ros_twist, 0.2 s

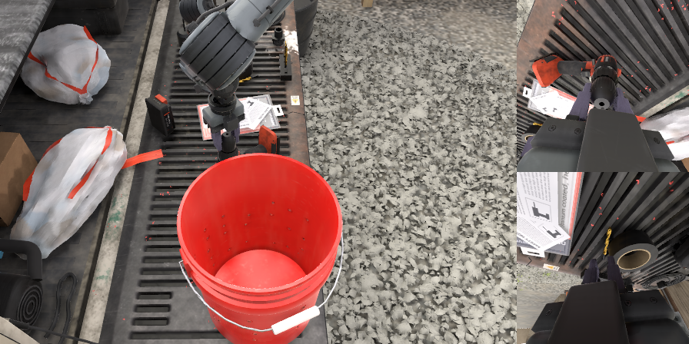R 262 -141 92, -27 -26 -93, 70 -72 0, 19. L 278 261 165, 0 0 -100, 85 53 0, 42. Base. Camera 188 1088 1069, 0 -62 -78, -100 1 -1

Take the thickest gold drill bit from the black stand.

right_twist: {linear: {x: 0.082, y: 0.004, z: -0.066}, angular: {x: -0.20, y: 0.24, z: -0.61}}
right_gripper: {position: 0.019}
left_twist: {linear: {x: 0.000, y: 0.000, z: 0.000}, angular: {x: 0.00, y: 0.00, z: 0.00}}
left_gripper: {position: 0.039}
cmd_vel: {linear: {x: 0.000, y: 0.000}, angular: {z: 0.00}}
